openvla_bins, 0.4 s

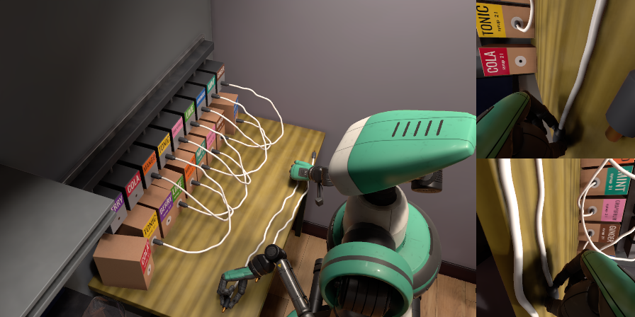R 252 65 1775, 14 0 99, -98 -14 14, 2, tips 15 36 124, 15 62 126, 7 44 72, -10 40 64, -21 39 58. L -34 454 1352, -29 95 -5, 92 27 -27, 3, tips 15 -34 124, 15 -61 126, 6 -43 73, -10 -40 65, -21 -39 59. Base. Camera 1264, 0 -73 -68

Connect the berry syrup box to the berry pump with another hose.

114 113 105 126 134 121 0 127 124 131 127 132 131 128 128 124 128 128 125 128 129 127 116 105 101 120 153 131 0 129 125 127 129 130 127 128 128 126 128 128 125 129 127 126 128 128 128
